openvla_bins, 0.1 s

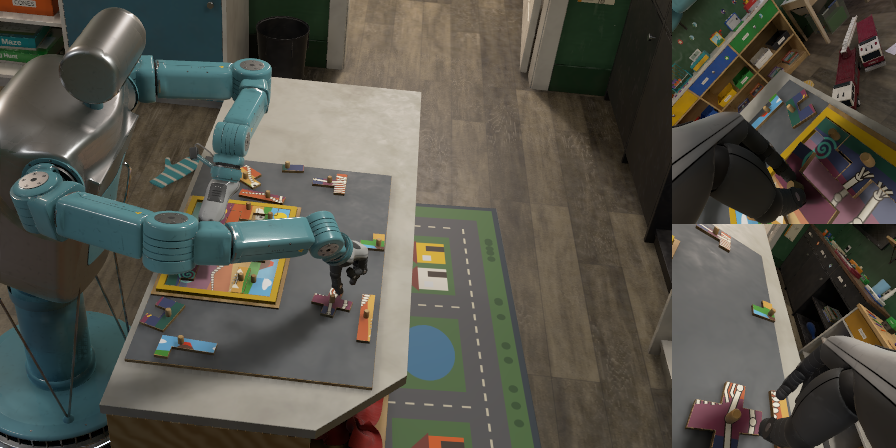R 22 123 1808, -7 79 61, 68 -42 61, 13, tips 15 27 125, 15 67 125, 6 43 74. L -262 37 1875, -6 79 61, 18 -60 78, 2, tips 15 -33 124, 16 -56 125, 7 -44 69. Base. Camera 1271, 6 -79 -61

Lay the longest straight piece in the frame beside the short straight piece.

136 135 124 129 134 132 35 128 128 128 128 128 128 128 128 128 124 137 125 127 135 133 1 128 128 128 128 128 128 128 128 128 128 128 128
